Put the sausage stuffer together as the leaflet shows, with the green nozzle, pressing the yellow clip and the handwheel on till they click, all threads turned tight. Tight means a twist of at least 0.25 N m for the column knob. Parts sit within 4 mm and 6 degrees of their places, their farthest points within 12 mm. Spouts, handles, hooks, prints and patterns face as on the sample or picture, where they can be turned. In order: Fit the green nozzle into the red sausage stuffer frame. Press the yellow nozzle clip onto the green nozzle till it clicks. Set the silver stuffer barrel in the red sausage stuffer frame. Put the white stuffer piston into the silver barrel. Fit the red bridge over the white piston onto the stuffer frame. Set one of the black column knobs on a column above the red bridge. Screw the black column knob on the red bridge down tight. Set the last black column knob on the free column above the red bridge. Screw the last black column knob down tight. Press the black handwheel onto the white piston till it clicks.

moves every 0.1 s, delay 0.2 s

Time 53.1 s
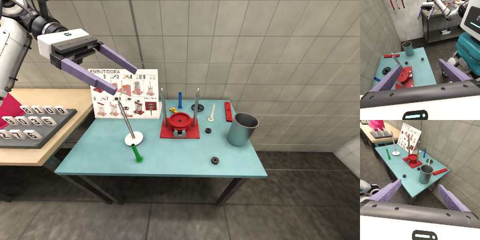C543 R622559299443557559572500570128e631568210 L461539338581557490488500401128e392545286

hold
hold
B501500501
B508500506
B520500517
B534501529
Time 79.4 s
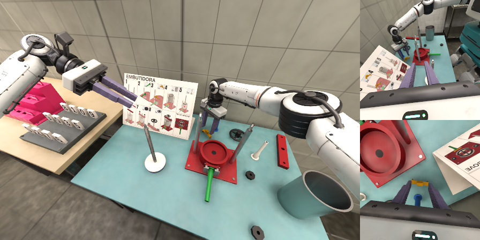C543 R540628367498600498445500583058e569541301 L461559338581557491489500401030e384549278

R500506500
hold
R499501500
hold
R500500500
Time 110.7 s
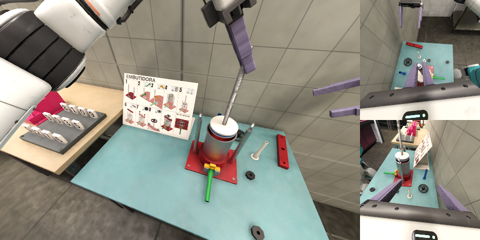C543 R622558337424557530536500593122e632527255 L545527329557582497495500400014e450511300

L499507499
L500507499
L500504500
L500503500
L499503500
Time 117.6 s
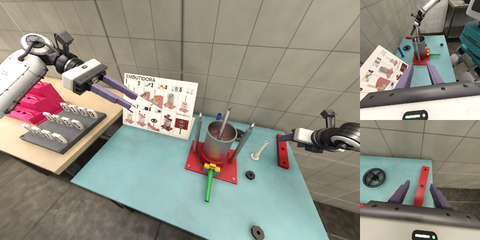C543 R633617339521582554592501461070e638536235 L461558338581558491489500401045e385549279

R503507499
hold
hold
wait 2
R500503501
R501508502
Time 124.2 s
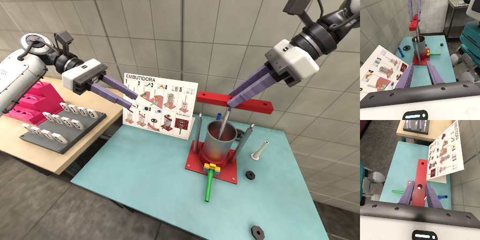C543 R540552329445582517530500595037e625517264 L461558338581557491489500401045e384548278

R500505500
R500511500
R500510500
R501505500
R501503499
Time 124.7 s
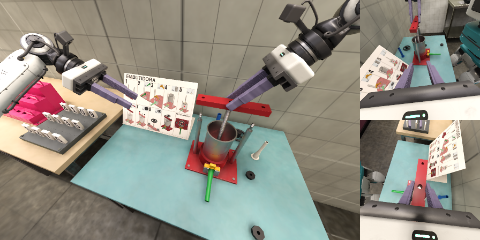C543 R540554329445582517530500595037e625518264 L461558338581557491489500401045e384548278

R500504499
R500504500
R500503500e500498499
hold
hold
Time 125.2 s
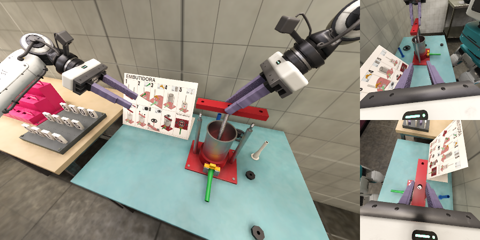C543 R540558329445582517530500595037e626520263 L461558338581557491489500401045e384548278

hold
hold
R500503500500499501500
R501509500
R501511500
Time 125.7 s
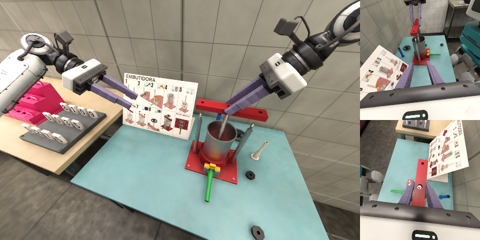C543 R540559329445582517530500595037e626519263 L461558338581557491489500401045e384548278

R500510500
R500507500
R500505499
R500504499
R500504500
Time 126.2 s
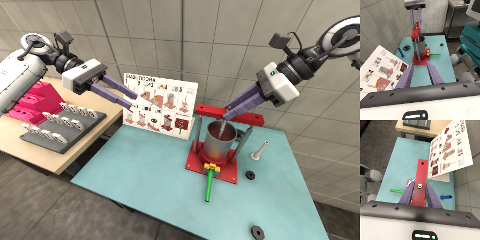C543 R540565330444581517529500596037e627522263 L461558338581557491489500401045e384548278

R501504500
R501503500
hold
R500499500500500500500
hold
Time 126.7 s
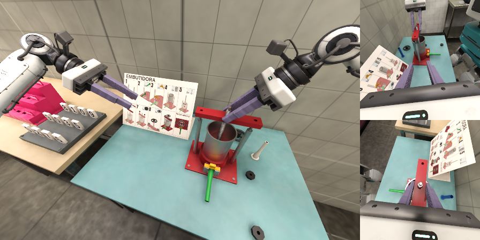C543 R540568330445582517529500596037e627523263 L461558338581557491489500401045e384548278

hold
R500500500
R500503500
R500508499
R500510499
R501510500
R500509500
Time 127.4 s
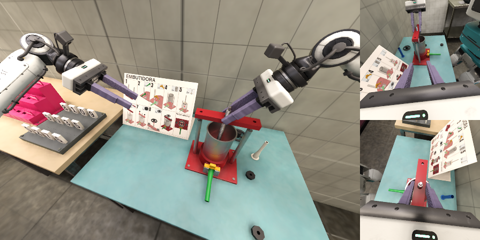C543 R540570330445582517529500596037e627523263 L461558338581557491489500401045e384548278

R500506500
R500503500
hold
hold
hold
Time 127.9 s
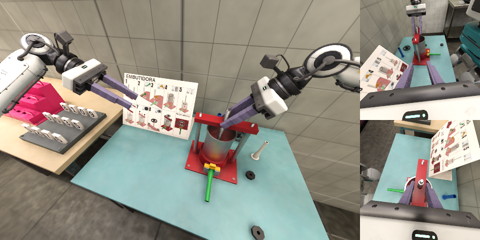C543 R540575330445582517530500596037e628525263 L461558338581557491489500401045e384548278

R500501500500500500525
hold
hold
hold
hold
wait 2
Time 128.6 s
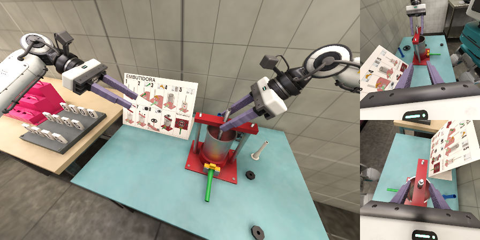C543 R540575330445582517530500596062e628525263 L461558338581557491489500401045e384548278

hold
R502495499
R505489498
R509481497
R512474496
R516469493e504491489
R518468489499499500500e505491487
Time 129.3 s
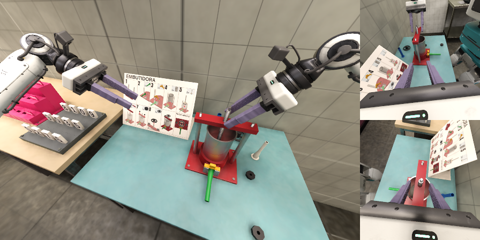C543 R543568329445582517530500596062e628524261 L461558338581557491489500401045e384548278

R520476482499498500500
R521486474499498501500
R521501465499497501500
R520513460499496500500
R518523459499497500500
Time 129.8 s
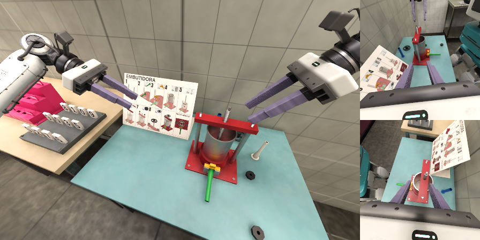C543 R554556318444581515527501596062e633523252 L461558338581557491489500401045e384549278

R516530461499498500500
R514535463499498500500
R512537464499498500500
R510539465499498500500
R509540467e496515458
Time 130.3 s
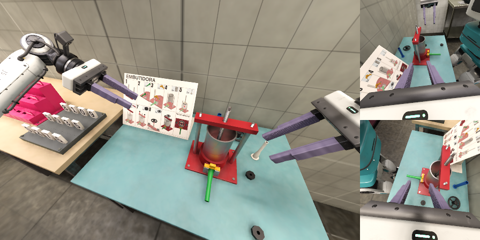C543 R562569299443581512523502597062e639534228 L461558338581557491489500401045e384549278

R507542468e494514458
R505542469500499499500e491513462
R504543469
R503543471500500499500
R502544471500500499500
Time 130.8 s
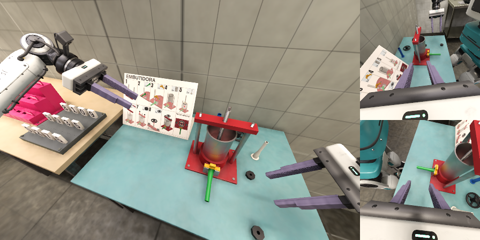C543 R567595278443581511521502598062e636542204 L461558338581557491489500401045e384549278

R501544472501500499500
R500539475e490498479
R499533478500500499500e493499487
R499524485e497498493
R499515491500500499500e498500498
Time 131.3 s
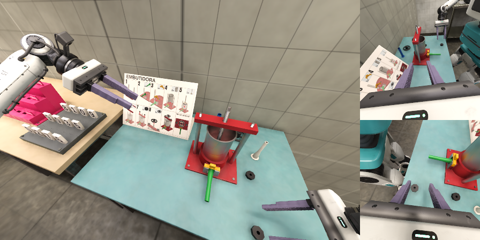C543 R567618263443581512521500598062e630542188 L461558338581557491489500401045e384549278

R500507496e500498499
Re500499499
R500500500
hold
R500501500
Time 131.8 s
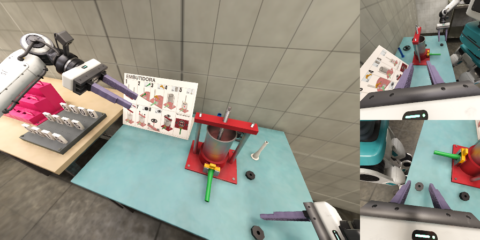C543 R567624260444582512521500598062e629542186 L461558338581557491489500401045e384549278

R499504500
R498508501e506495511
R497513501500499500500e510491520
R496518501e512490525
R496519502500499500500e512493527
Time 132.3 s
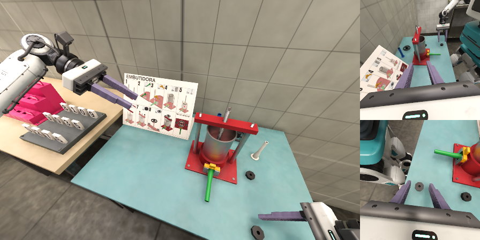C543 R566626260444582512521500598062e630540188 L461558338581557491489500401045e384549278

R496517501e509496525
R497512501e507496518
R499507500e504497513
R500503500
hold
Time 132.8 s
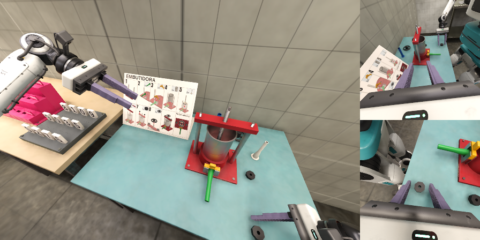C543 R564635260444582511519500598062e636537201 L461558338581557491489500401045e384548278

R500500500
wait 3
R500500500500500500460
R500500500500500500460
R500500500500500500460
R500500500500500500460
R500500500500500500466
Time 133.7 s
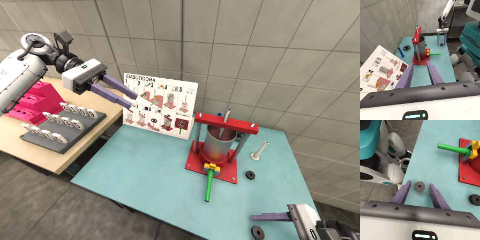C543 R564636260444582511519500598054e636536203 L461558338581557491489500401045e384548278

hold
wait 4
R500496500
R500491500
R499483504e499494497 Le500500500
R498476510
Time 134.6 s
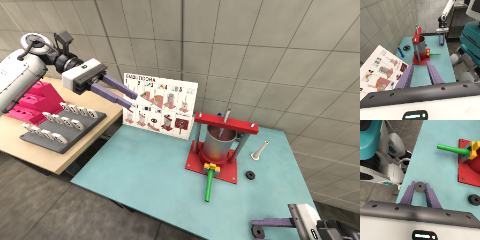C543 R564634260444582511519500598034e636536202 L461558338581557491489500401045e384548278

R497470518499499501500
R496465526499498502500
R495462531499498502500
R495461534498498502500
R495460534
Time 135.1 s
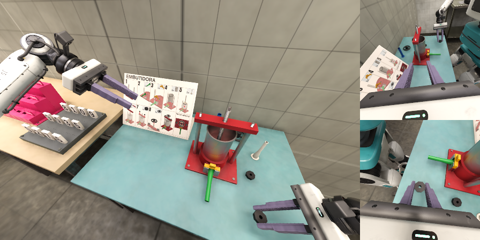C543 R563621268443582509518502598034e636535203 L461558338581557491489500401045e384549279

R495458533499499502500
R495457531499499502500
R495457530499500502500
R496456529499501502500
R497455528500502501500
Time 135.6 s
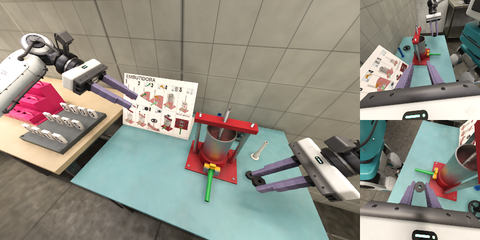C543 R560595288440580505515505599034e639537219 L461558338581557491489500401045e384549278

R498455528500504500500
R499455529500505500500
R500459533501508499500e495488526
R502465536502511497500e495486524
R504475537503512497500e495489520
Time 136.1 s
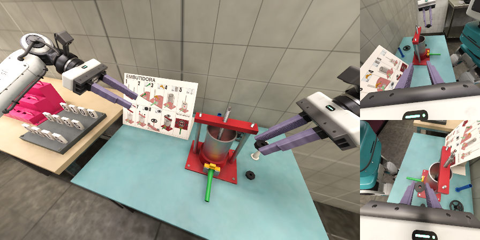C543 R559570304440580508522506597034e638534235 L461558338581557491489500401045e384549278

R504487535503512497500e495492517
R504498527502509498500
R503506518502506499500
R502508510
R501506503
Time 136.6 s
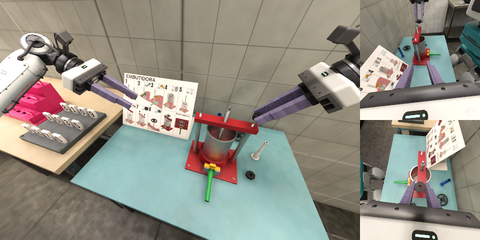C543 R560561321447582521539502592034e635528246 L461558338581557491489500401045e384549278

R500504500
R500502499500500499500
hold
hold
R500503500
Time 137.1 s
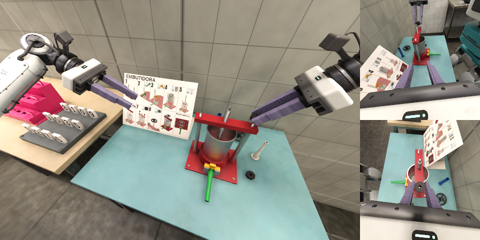C543 R561564323448582524542500591034e635528246 L461558338581557491489500401045e384549278

R501506500500500501500
R501507500
R501506500
R500505500
R500505500
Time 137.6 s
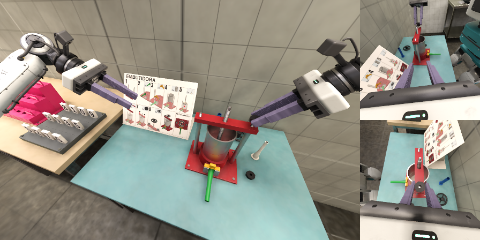C543 R561566323447582524542501591034e635529246 L461558338581557491489500401045e384549278

R500505500
R500505500
R501504500
hold
hold
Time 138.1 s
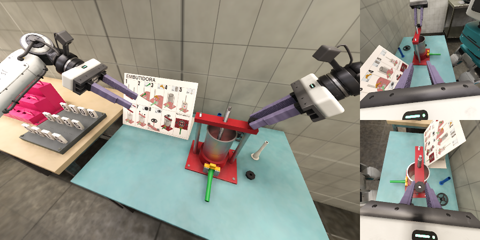C543 R561568323448582524542500591034e636530245 L461558338581557491489500401045e384549279

R501501500
R501500500500500500520
hold
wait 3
R500499500499500498500
R500500500498500496500
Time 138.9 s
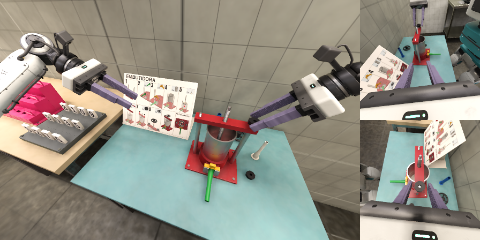C543 R561568323448582524542500591054e636530245 L461558338581557491489500401045e384549278

R500501500497500494500
R500501500496500491500
R500501500495500488500
R501502500494500486500
R502502499493500485500
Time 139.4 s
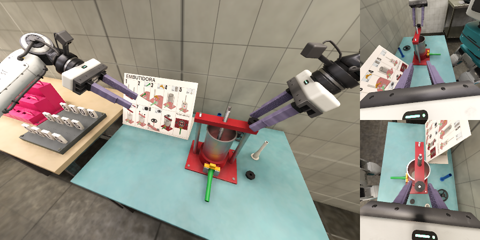C543 R561569323458589519542500591054e634528250 L461558338581558491489500401045e384549279

R502501499493500485500
R502501499493500485500e482482524
R502502499494500486500
R501501500495500488500
R501501500495500489500
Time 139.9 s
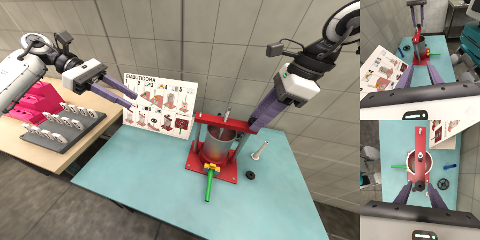C543 R562569323485599507542500591054e625519265 L461558338581558491489500401045e384548278

R501501500496500492500
R500501499498497496500
R500500499500478498500
R500500500500459499500
R500500500500451500500
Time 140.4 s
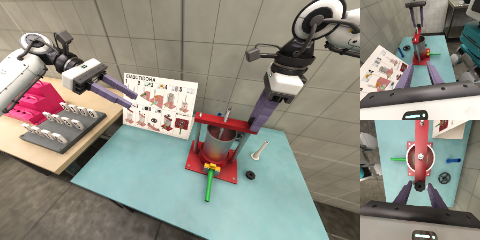C543 R563570322500600500536500593054e618515273 L461558338581557491489500401045e384548278

R500501500500449500500e501502500
R500500500500449500500
R500500500500449500500
R500500500500449500500
R500500500500449500500
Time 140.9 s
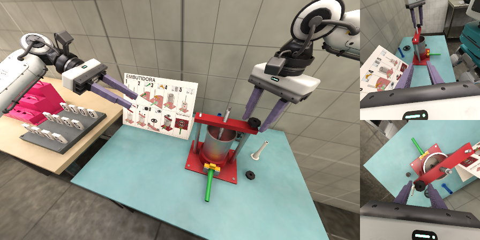C543 R563570322500600500454500589054e618517274 L461558338581557491489500401045e384549279

R500500500500450500500e501503500
R500500500500450500500
R500500500500449500500
R500500500500452500500
R500500500500471500500
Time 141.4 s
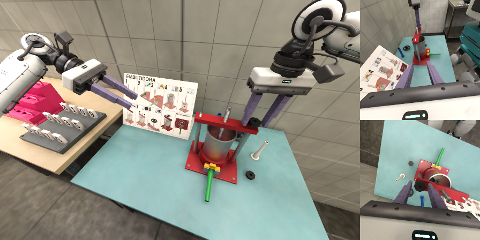C543 R563570322500600500400500501054e618520274 L461558338581557491489500401045e384549278

R500500501
R500500500500499500500
R500500500500500500460
R500500500500500500460
R500500500500500500460
R500500500500500500460
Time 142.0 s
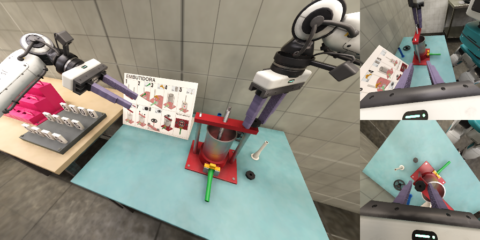C543 R563570322499600500406499466054e618521275 L461558338581557491489500401045e384549278

R501500500500500500490
R501500500500500500490
R501500500500500500490
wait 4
R501501500500523500500e500494498
R501501500500546500500
R501501500500553500500
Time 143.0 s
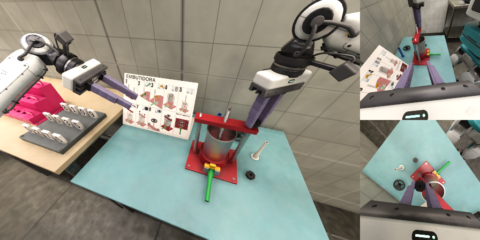C543 R563570322499600500406499465034e618522275 L461558338581557491489500401045e384549278

R501501500500554500500
R501501500500554500500
R501501500499553500500e499493499
R501501500499553500500
R501501500500554500500
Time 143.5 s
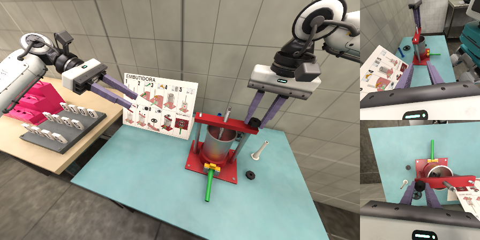C543 R563570323500600501418499557034e618519274 L461558338581557491489500401045e384549279

R501501500499554500500
R501501500499553500500
R501501500499553500500e499493498
R501501500499553501500
R501501500499553501500
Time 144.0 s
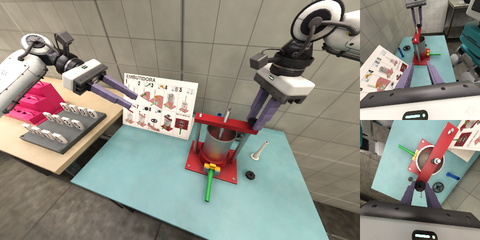C543 R563570323500600500505500600034e618517273 L461558338581557491489500401045e384549279

R501501500499554501500
R501501500499554501500e499493498
R500501500499553501500
R500501500500553501500
R501501500500553501500
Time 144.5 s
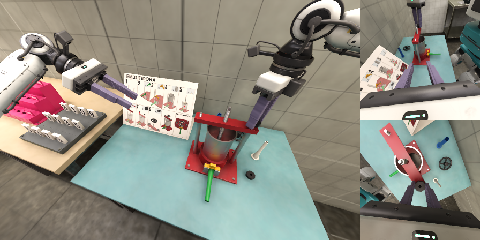C543 R563570323500600500583500556034e618513272 L461558338581557491489500401045e384548279

R501501500500553501500
R501501500500553501500e500494497
R500501500500553501500
R500501500500553501500
R501501500500553501500
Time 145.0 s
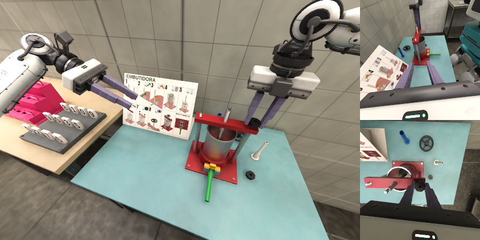C543 R563570322500600500586500449034e617510271 L461558338581557491489500401045e384549279

R501501500500553501500e500492495
R501501500500553501500
R501501500500549501500
R501501500500530500500
R501501500501510500500
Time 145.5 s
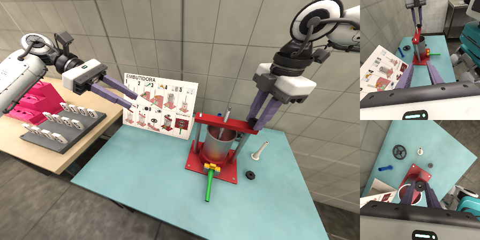C543 R563570322500600500512500401034e617507270 L461558338581557491489500401045e384549278

hold
hold
R501501500500500500520
hold
hold
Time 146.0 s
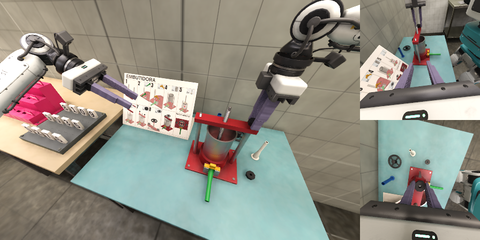C543 R563570322500600500475500403034e616506270 L461558338581557491489500401045e384549278

hold
hold
hold
R499499500501496500500
R499499500501478500500
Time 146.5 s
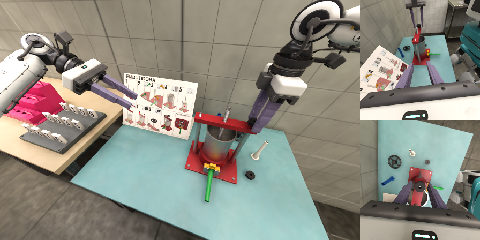C543 R563571322500600500475500403054e616506270 L461558338581557491489500401045e384549278

R500500500500459500500
R500501501500451500500
R500500501500449500500e501504501
R500499500500449500500
R500500499500449500500
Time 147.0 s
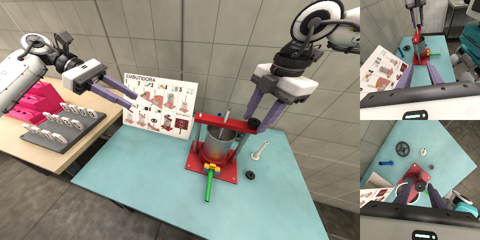C543 R563571323499600500536500407054e617508270 L461558338581557491489500401045e384549278

R500501500500449500500
R500500500501449500500
R500500500501449500500e501503501
R500500500500449500500
R500500500500449500500
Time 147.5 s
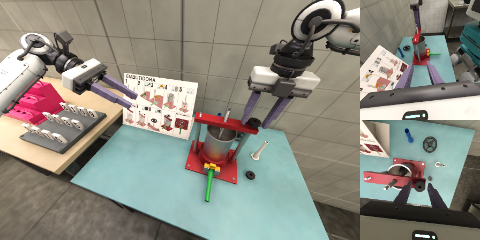C543 R563570322499600500598501479054e618512271 L461558338581557491489500401045e384549278

R500500500500450500500
R500500500500450500500e500503501
R500500500500449500500
R500500500500449500500
R500500500501449500500
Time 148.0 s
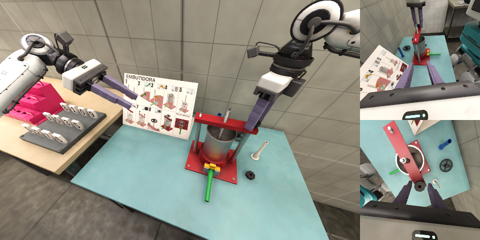C543 R563570323500600500572501569054e618514272 L461558338581557491489500401045e384549278

R500500500501449500500
R500500500500449500500e500502501
R500500500500449500500
R500500500500450500500
R500501500500450500500
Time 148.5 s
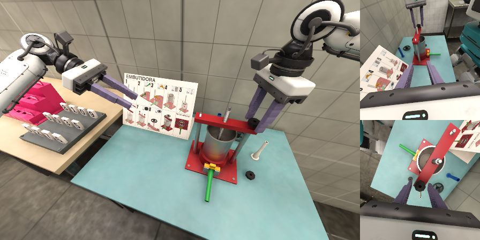C543 R563571323500600500482500598054e618517273 L461558338581557491489500401045e384549278

R500500500500449500500e500503501
R501500500500449500500
R500500500501449500500
R500500500501449500500
R500500500500449499500e499500501
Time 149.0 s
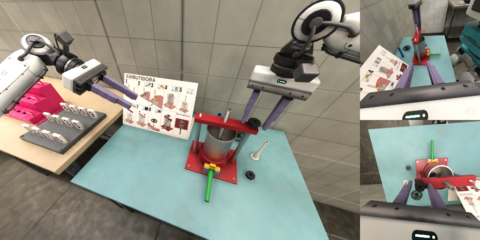C543 R563571323499600500408499540054e618519274 L461558338581557491489500401045e384549278

R500500500500450499500
R500500500500453500500
R500500500500471500500
R500500501500490500500
hold
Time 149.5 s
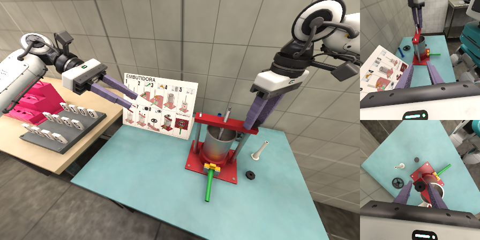C543 R563571322499600500412499452054e618521274 L461558338581557491489500401045e384549278

R500500500500500500460
R500500500500501500460
R500500500500501500460
R500500500500500500460
R501500500501500500490
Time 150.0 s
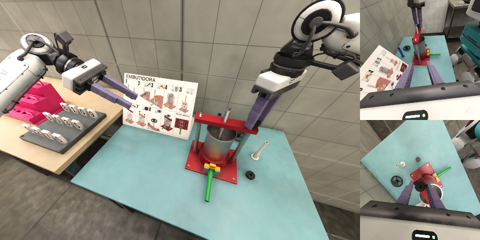C543 R563570323499600500414499449035e618521275 L461558338581557491489500401045e384549278

R501500500501500500490
R501500500500504500490
R501500500500522500500
R501500500500541499500
R501500500500549500500e500494498
